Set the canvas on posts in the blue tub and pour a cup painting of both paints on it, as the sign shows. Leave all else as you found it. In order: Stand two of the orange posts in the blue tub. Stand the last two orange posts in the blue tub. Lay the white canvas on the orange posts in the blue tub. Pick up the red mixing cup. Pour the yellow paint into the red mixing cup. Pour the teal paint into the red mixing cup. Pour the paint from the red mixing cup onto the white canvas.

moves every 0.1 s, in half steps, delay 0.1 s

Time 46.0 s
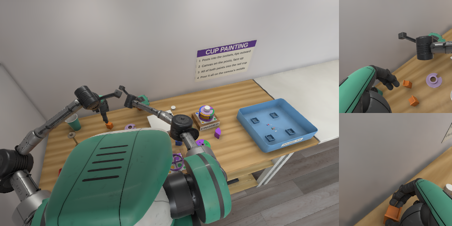C546 R446703463470590531572500569025t515527624i523567625m506567625r490540564l479539558e510655377 L425647391500600499529499404057t515490624i524419626m506417625r490460566l479461560e367632321

Rm500494498r500500497 Lt500499500i500501500m500501500
Rl500500498 Lt500495500i500503500m500504500r500499499l500500499
Rr500500497l500500498 Lt500498500i500501500m500501500r500499500l501500500
R500496500 Lt500496500i500502500m500502500
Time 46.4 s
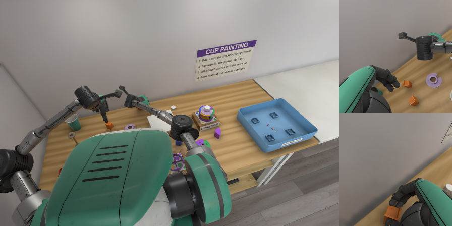C546 R446703463470590531572500569024t515528624i524566626m506566625r490540561l479540555e510655377 L425647391500600499529499404052t515487624i524421626m506421625r490460566l479461560e367632321

R500480500r500500497l500501498e505486504 Lt499500500i500499500m501499500
R501462498e507478508 Lt500501500
R501442498 Lt500501500m500499500
R501430498i499494498r499501499l500501498
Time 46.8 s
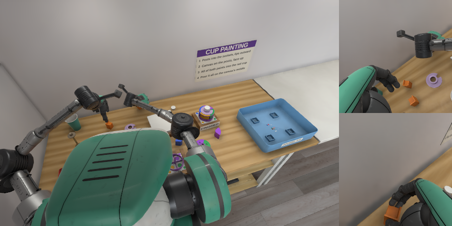C546 R446699463469590532572500569024t515528624i524566626m506566625r491540558l479540553e511652378 L425647391500600499529499404049t515485624i524421626m507421625r490459566l479461560e367632321

R501426498
R501430498
R500444500r500501499
R498458499
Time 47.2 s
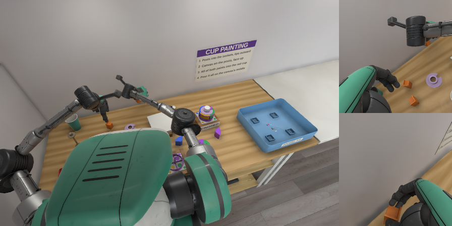C546 R447684463470590532572500569024t515528624i524566625m506566625r490541557l478541551e512646379 L425647391500600499529499404050t515486624i524421626m506421625r490459566l479461560e367632321

R500478500
R500492500r500502499
hold
hold
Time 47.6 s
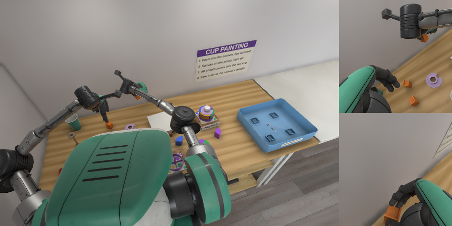C546 R446679463470590531572500569024t515528624i524566625m506566625r490543556l478541551e511644379 L425647391500600499529499404050t515486624i524421626m506421625r490459566l479461560e367632321

B500497500
B500487500
B500473500
B500460500
B500451500
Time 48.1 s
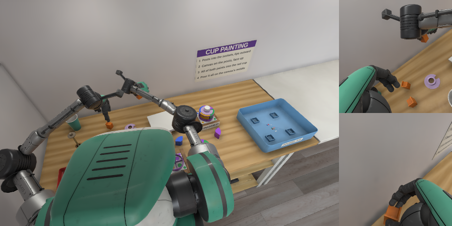C546 R450678464470590532572500569024t515528624i524566625m506566625r490543556l478541551e516644381 L429647392501600500529499404050t515486624i524421626m506421625r490459566l479461560e373632323

B500445500
B501442500
B501443500
B500448501
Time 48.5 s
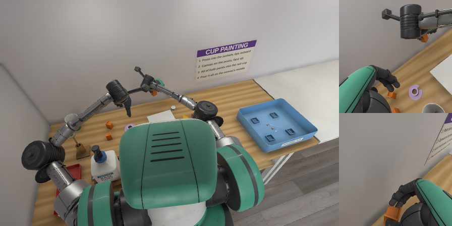C546 R474679472470590532572500569024t515528624i524566625m506566625r490543556l478541551e539644388 L453647400500600499529499404050t515486624i524421626m506421625r490459566l479461560e395632330

B500456500
B500467500
B500480500
hold
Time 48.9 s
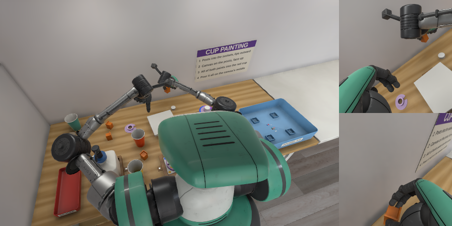C546 R494679478469590531572501569024t515528624i524566625m506566625r490543556l478541551e557644394 L472647406500600499529499404050t515486624i524421626m506421625r490459566l479461560e414632336

R491498496501500498500
hold
hold
hold
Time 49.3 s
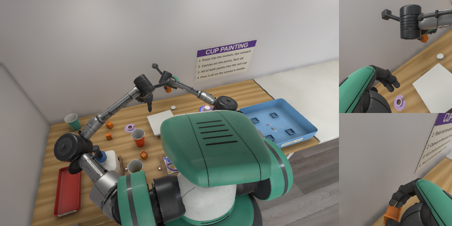C546 R493679478470590532572500569024t515528624i524566625m506566625r490543556l478541551e559644395 L472647406500600499529499404050t515486624i524421626m506421625r490459566l479461560e415632337

hold
hold
hold
hold
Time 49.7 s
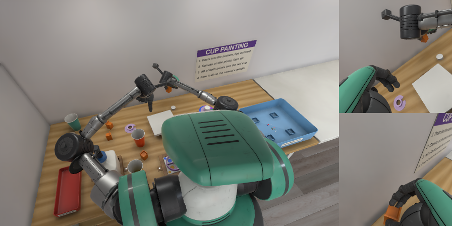C546 R494679478470590532572500569024t515528624i524566625m506566625r490543556l478541551e559644395 L473647406500600499529499404050t515486624i524421626m506421625r490459566l479461560e415632337

hold
L482512511494510499500
Rt502512497 L461526524486522498500
L436542534483532494500
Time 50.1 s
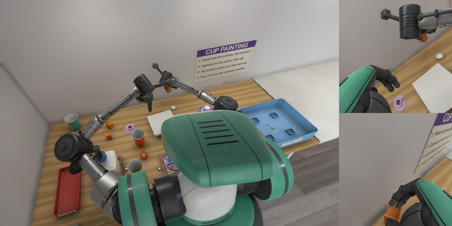C546 R494678478470590532572500569024t515528624i524566625m506566625r490543556l478541551e559644395 L470649408500600496524496403050t515486624i524421626m506421625r490459566l479461560e414634335

L422552541484538492500
L412556539488540492500
L410554533493538492500
L407550530501532494500
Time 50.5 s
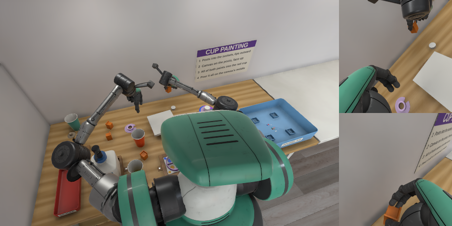C546 R494679478470590532572500569024t516528624i524566625m506566625r490543556l478541551e559644395 L454660416503599484496484401050t515486624i524421626m506421625r490459566l479461560e410641331

L404544526507528494500
L399534524512526499500
L395524522517524501500e488510474
L396524516518520504500
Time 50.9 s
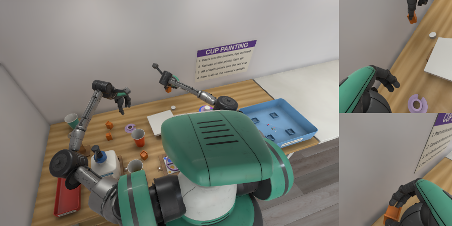C546 R494679478470590532572500569024t516528624i524566625m506566625r490543556l478541551e559644395 L432669423503599489475490404050t515486624i524421626m506421625r490459566l479461560e408645326

L399532509517516506500
L414550500514512504500
L429566492507508503500
L447562491504506502500
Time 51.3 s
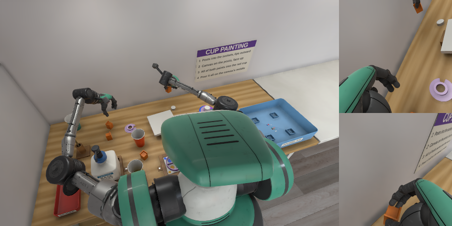C546 R494679478470590532572500569024t516528624i524566625m506566625r490543556l478541551e559644395 L414676425501600499465499406050t515486624i524421626m506421625r490459566l479461560e406648323

L462544491502504501500
L481524493
hold
hold
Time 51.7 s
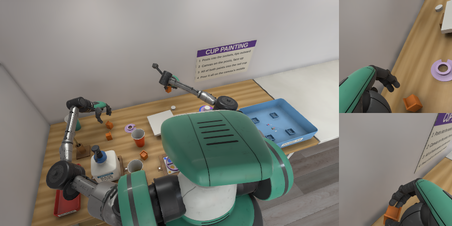C546 R494679478470590532572500569024t516528624i524566625m506566625r490543556l478541551e559644395 L405686424500600500462500407050t515486624i524421626m506421625r490459566l479461560e406651320

hold
hold
hold
L502498501
hold
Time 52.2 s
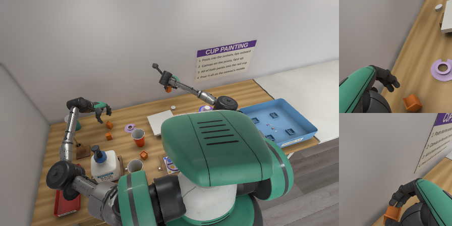C546 R494679478470590532572500569024t516528624i524566625m506566625r490543556l478541551e559644395 L405686424500600500462500407050t515486624i524421626m506421625r490459566l479461560e406651320

hold
hold
L504516502
L509536504
L507554503
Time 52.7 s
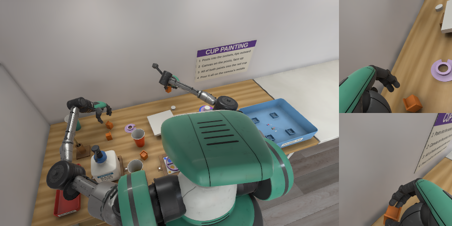C546 R494679478470590532572500569024t516528624i524566625m506566625r490543556l478541551e559644395 L405688424500600500462501407050t515486624i524421626m506421625r490459566l479461560e406652321

L504560502
L502554501e501512498
L501540498
L500520500
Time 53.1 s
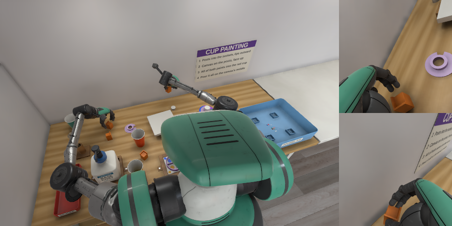C546 R494679478470590532572500569024t516528624i524566625m506566625r490543556l478541551e559644395 L407700425500600500462500407050t515486624i524421626m506421625r490459566l479461560e407656320

hold
hold
hold
Lt500494500i500506500m500506500
Lt500489500i500511500m500511500
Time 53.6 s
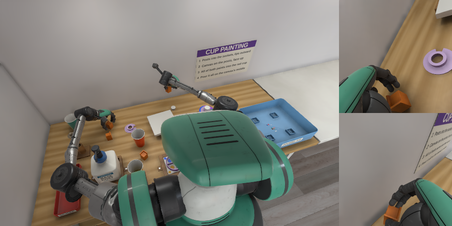C546 R494679478470590532572500569024t516528624i524566625m506566625r490543556l478541551e559644395 L407703425500600500462500407049t515485624i524421626m506421625r490459566l479461560e407656320

Lt500488500i500513500m500512500
Lt500490500i500506500m500505500
Lt500497500i500505500m500505500
Lt500500499m500502499
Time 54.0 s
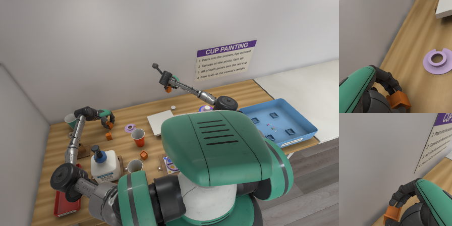C546 R494679478470590532572500569024t516528624i524566625m506566625r490543556l478541551e559644395 L407703425500600500462500407026t515473625i524433626m506432626r490459566l479461560e407656320

Lt500496498i499505498m500504498r500500499l500500499
Lt501489497i499506498m500504498r500500497l500500497
L501486498t501487497m500504499
L501464498m500504499r500500497l501500497
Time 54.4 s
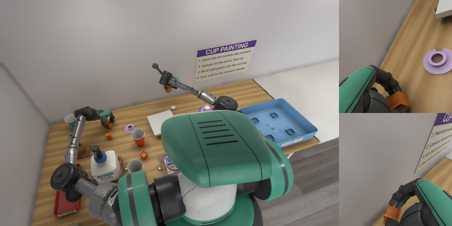C546 R494679478470590532572500569024t516528624i524566625m506566625r490543556l478541551e559644395 L407703425500600500462500407024t515474624i524435625m506434625r490459564l479461558e407656320

L500448500i499506499m500505499r500500497l501500497
L500446500
L501462498i499507498r500500497l500500498
L501482498
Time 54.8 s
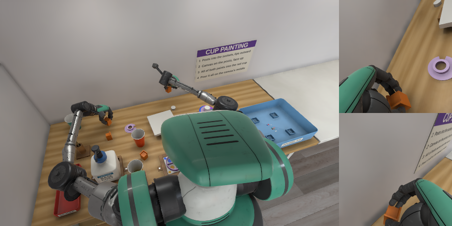C546 R494679478470590532572500569024t516528624i524566625m506566625r490543556l478541551e559644395 L407692424500600501462501407024t515473624i523435626m506434625r491460561l479461554e406653320

Lr499500497l500500498
hold
hold
L502498501r500499498l500499499
L505498503500502500500
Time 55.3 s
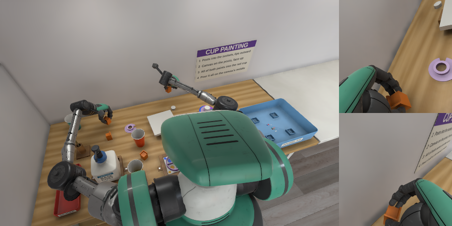C546 R494679478470590532572500569024t516528624i524566625m506566625r490543556l478541551e559644395 L407691424500600500462500407024t515473624i523435625m506434625r490460558l479461552e406653320

L509498504500504500500e500486504
Rt500512497i499493498m500495499 L515496507500506500500t502488497r500498499l500499499e498474504
L516496508e497468503
L517498506500504500500e497468503
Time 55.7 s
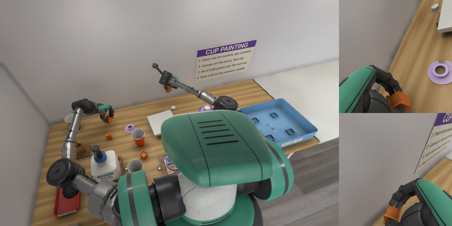C546 R494679478470590532572500569024t515528624i524566625m507566625r490543556l478541551e559644395 L409691426500600500459500409024t515473624i523435625m506434625r490458556l478459551e406650321

L514498504500504500500e497464503
Le497462501
L496500498e498462499
L489500495500498500500e498462499
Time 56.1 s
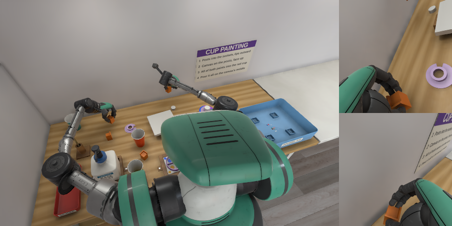C546 R494679478470590532572500569024t515528624i524566625m507566626r490543556l478541551e559644395 L411691426500600500458500409024t515473624i523435625m506434625r490457556l478459551e406640322

L484500492500494500500e497470497
L482500492500494500500e498474490
L484500492500494500500e499478493
L489498495e500486496
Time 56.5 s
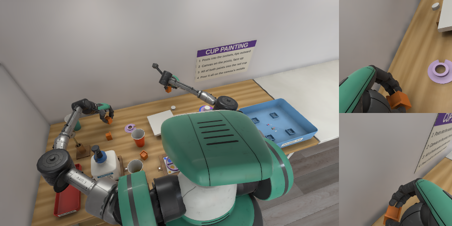C546 R494679478470590532572500569024t515528624i524566625m507566626r490543556l478541551e559644395 L408692425500600500461500408024t515473624i523435625m506434625r490457556l478459551e405635321

L495498497e500494500
Rt502511497m499494498
hold
hold
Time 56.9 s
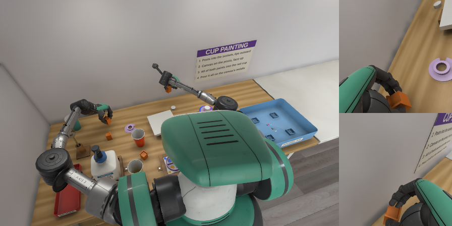C546 R494679478470590532572500569024t515528624i524566625m506566626r490543556l478541551e559644395 L406692425500600500462500408024t515473624i523435625m506434625r490457556l478459551e405634321

R519496498496492498500 L525490503500504500500
R540494499491480496500 L551482508500508500500
R562492500486472496500 L577472514502514501500
R572490496485464495500t500511497m500493497 L594468515500516500500e511482520
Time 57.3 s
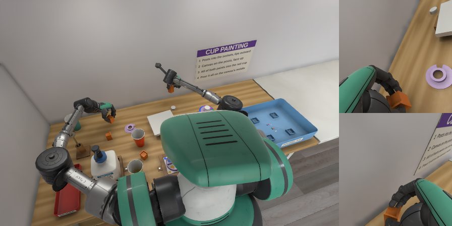C546 R501678477468592522563503578021t516529624i524562624m506566626r490543556l478541551e569645397 L416688426500600500456500410024t515473624i523435625m506434625r490457556l478459551e406632322

R580486488485460493500 L603466516500518500500e515476525
R583482481487458494500 L603466516500518500500
R583478472492456494500 L601466515500518500500
R581478467494456495500 L601466515501518498500
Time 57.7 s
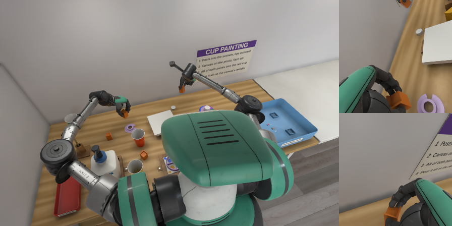C546 R517675474468595506540508591021t516529624i524562624m506566626r490543556l478541551e585645396 L436682429500600500446500416024t515473624i523435625m506434625r490457556l478459551e408629326

R577478463494458493500 L603464516501518498500e527480537
R570478462496462494500e581490473 L603466516500518500500e533478539
R554480468500470496500t499511497i499498499m500492497 L602466518500518500500e536482541
R539484476500478496500 L600466517501518498500e540482543
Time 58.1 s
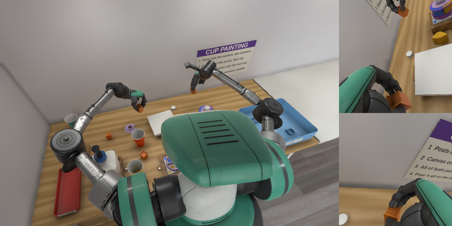C546 R533670465472596495512508599021t516529624i524562624m506566626r490543556l478541551e605645391 L458675432500600500435500424024t515473624i523435625m506434625r490457556l478459551e414625334

R519494487499488497500 L601468515501518498500
L600464517500518500500
L601466515500516500500t500488498i500506499m499506498l500499500
L603466516503516499500e559486545
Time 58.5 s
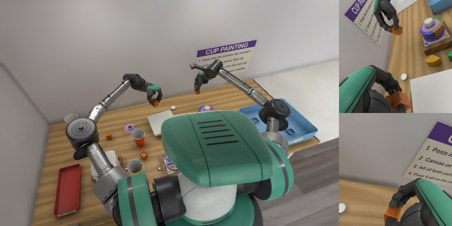C546 R537669463474596493504508600021t516529624i523563624m506566626r490543556l478541551e611644389 L480667436500600500425500433024t515473624i524435625m506434625r490457556l478459551e424622344

L598468516501518498500e563488540
L593468514500516500500e566492539
L576474511500512500500e558494531
L555482510502510501500t501489497m500505498e545494521
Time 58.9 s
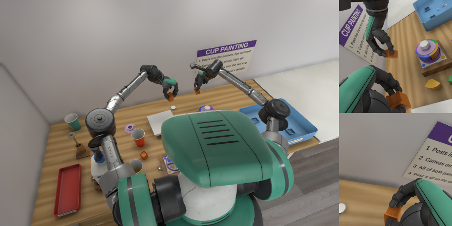C546 R537669463474596493504508600021t516529624i523563624m506566626r490543556l478541551e611644389 L501661439500600500418500443024t515473625i524435626m506434625r490457556l478458551e438619353

Rt498511498i500498501 L527490504
L507498499501502498500t501490497i499505498
Lt501489497
Lt501488497i499506498
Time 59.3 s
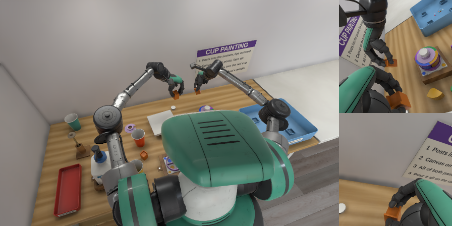C546 R536669463474596493504508600021t515529624i523562625m506567626r490543556l478541551e611644389 L506659440501600500416501446024t515473624i524435625m506435625r490457556l478458551e444619355

Rt499507498i500500499m500493498
Rt499505499i500501500m501495498
R503498499t498503499i500502500r500499501l500500501
Rt498504499r500499502l500500502
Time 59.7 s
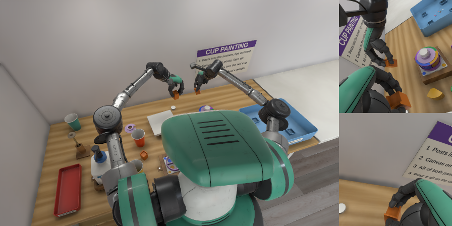C546 R537668463474596493504508600022t515529624i523563625m506567626r490543556l478541551e611644389 L506659440501600500416501446024t515473624i524435625m506435625r490457556l478458551e444619355

Rm500493497
Rt500508498i500499500m499493497
Rt501511497i500497500m499492497r500500499l501500499
Rt501512496i500497499
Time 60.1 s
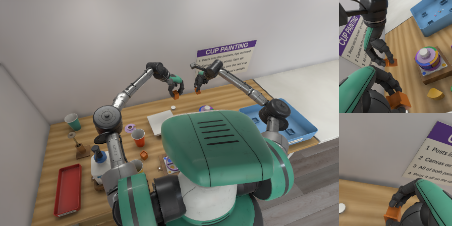C546 R537668463474596493504508600022t514528624i523563625m506567625r490542558l478541552e611644389 L506659440501600500416501446024t515473624i524435625m506435625r490457556l478458551e444619355

Rt501513497i500497499m500490497 B500498499
Rt500512497r499501499 B498493497
Rl500501500 B496486493
L507498499499500502500 B493478490
